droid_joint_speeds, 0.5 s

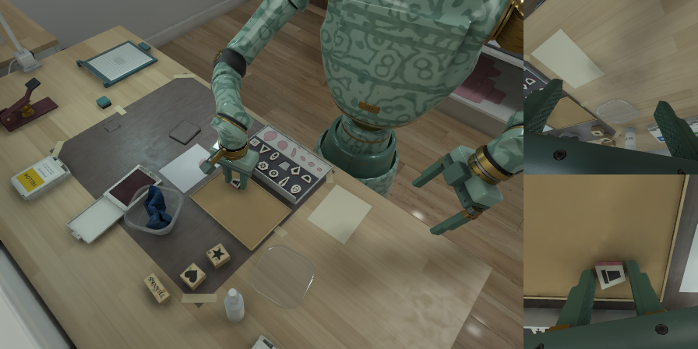R joints 45 30 -37 96 93 -133 -95, 505 -232 24, 1 1 -100, 0 -100 -1, 35. L joints 81 61 -71 123 108 -85 24, 467 196 177, 21 -36 -91, 86 50 0, 100. Torso joints 271. Base. Camera 951 60 753, -54 -26 -80, -46 89 2

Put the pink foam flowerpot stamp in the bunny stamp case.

[-0.01, -0.02, 0.03, 0.01, 0.02, -0.07, 0.03, 0.84, 0.00, 0.00, 0.00, 0.00, 0.00, 0.00, 0.00, 0.09, -0.001, 0.000, 0.000, 0.000]
